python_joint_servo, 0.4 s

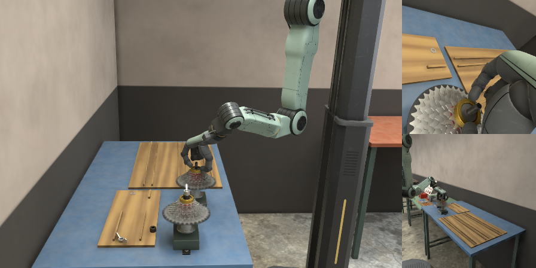R joints -47 -3 112 -40 -102 77, 431 190 145, 4 -2 -100, 76 -64 4, 19, tips 16 30 129, 25 82 131, 8 54 75, -14 52 67. Torso joints 790. Base. Camera 298 1452 678, 9 -95 -30, -99 -10 2
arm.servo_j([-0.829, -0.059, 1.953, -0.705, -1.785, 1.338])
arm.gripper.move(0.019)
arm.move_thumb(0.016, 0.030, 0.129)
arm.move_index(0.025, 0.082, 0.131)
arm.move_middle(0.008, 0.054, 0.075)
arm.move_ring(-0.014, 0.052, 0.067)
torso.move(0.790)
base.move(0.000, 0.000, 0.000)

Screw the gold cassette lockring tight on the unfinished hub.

arm.servo_j([-0.824, -0.054, 1.940, -0.703, -1.791, 1.342])
arm.gripper.move(0.004)
arm.move_thumb(0.029, 0.051, 0.120)
arm.move_index(0.026, 0.064, 0.123)
arm.move_ring(-0.014, 0.051, 0.067)
